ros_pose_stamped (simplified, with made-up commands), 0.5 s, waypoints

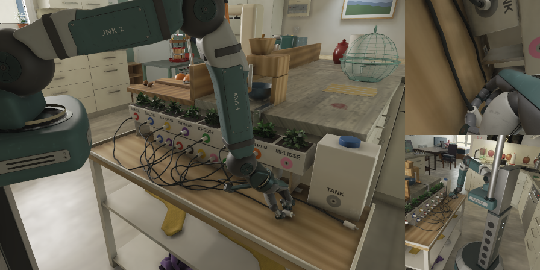R 618 -142 0, 18 -50 -85, 92 40 -4, 0, tips 18 35 105, 18 58 107, 6 43 70. Base. Camera 143 -571 504, 40 83 -39, 90 -44 -1
pose: {position: {x: 0.6183, y: -0.1418, z: 0.0005}, orientation: {x: 0.522, y: 0.807, z: -0.167, w: 0.219}}
gripper: {position: 0.0004}
thumb: {thumb_x: 0.0181, thumb_y: 0.0353, thumb_z: 0.1047}
index: {index_x: 0.0184, index_y: 0.0581, index_z: 0.1071}
middle: {middle_x: 0.0064, middle_y: 0.0434, middle_z: 0.0700}
base: {forward: 0.0000, left: 0.0000, turn_left: 0.000}

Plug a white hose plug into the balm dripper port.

pose: {position: {x: 0.6191, y: -0.1370, z: 0.0369}, orientation: {x: 0.461, y: 0.834, z: -0.202, w: 0.226}}
gripper: {position: 0.0001}
thumb: {thumb_x: 0.0197, thumb_y: 0.0472, thumb_z: 0.0990}
index: {index_x: 0.0214, index_y: 0.0441, index_z: 0.0993}
middle: {middle_x: 0.0065, middle_y: 0.0434, middle_z: 0.0646}
